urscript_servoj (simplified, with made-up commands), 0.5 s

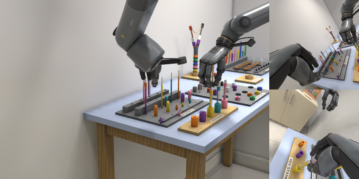R joints -1 62 -42 114 63 -32 -32, 400 -209 135, 4 3 -100, 47 88 4, 20, tips 17 29 124, 25 65 125, 6 65 125, -13 40 66. L joints 49 63 -85 93 -160 -19 -129, 487 87 207, 17 -48 -86, -50 71 -50, 14, tips 17 -32 124, 25 -62 124, 6 -62 125, -14 -63 121. Torso joints 889. Camera -12 1062 491, 48 -83 -28, -87 -50 -1
right: servoj([-0.0210, 1.0775, -0.7417, 1.9945, 1.0930, -0.5598, -0.5504])
right: rq_move(202)
right: set_thumb([0.017, 0.029, 0.124])
right: set_index([0.025, 0.065, 0.125])
right: set_middle([0.006, 0.065, 0.125])
right: set_ring([-0.013, 0.040, 0.066])
left: servoj([0.8492, 1.1039, -1.4887, 1.6188, -2.7864, -0.3364, -2.2507])
left: rq_move(218)
left: set_thumb([0.017, -0.032, 0.124])
left: set_index([0.025, -0.062, 0.124])
left: set_middle([0.006, -0.062, 0.125])
left: set_ring([-0.014, -0.063, 0.121])
set_torso([0.889])

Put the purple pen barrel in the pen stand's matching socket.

right: servoj([0.0275, 1.0238, -0.6361, 1.9654, 0.9587, -0.6487, -0.2550])
right: set_index([0.026, 0.065, 0.125])
right: set_ring([-0.013, 0.040, 0.067])
left: servoj([0.8498, 1.1032, -1.4891, 1.6179, -2.7867, -0.3365, -2.2500])
left: set_thumb([0.017, -0.031, 0.123])
left: set_index([0.025, -0.062, 0.125])
left: set_middle([0.006, -0.063, 0.125])
left: set_ring([-0.014, -0.062, 0.121])
